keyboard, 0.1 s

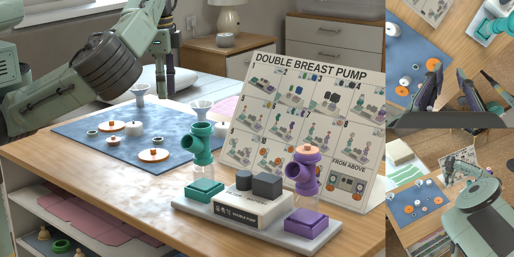R -90 414 1366, 0 100 -1, -15 -1 -99, 30. Base. Camera 634, -2 35 93, 100 5 0

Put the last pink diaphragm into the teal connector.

> a16 f1 w18
